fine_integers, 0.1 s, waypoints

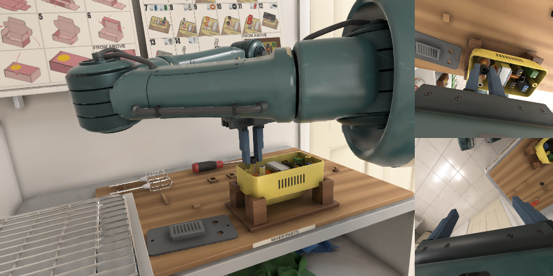R 416 -27 1236, 0 0 -100, 0 100 0, 110. L 314 367 1016, 0 0 -100, 49 -87 0, 18. Base. Camera -270 352 1213, 95 18 -25, 16 -98 -9
41555,-2675,123619,-3,31414,9,11000,31401,36726,101566,30340,7987,8,1779,0,0,0

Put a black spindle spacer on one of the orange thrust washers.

41569,-2706,123611,-3,31415,10,11000,31398,36725,99371,30335,7992,6,48,11,0,-2
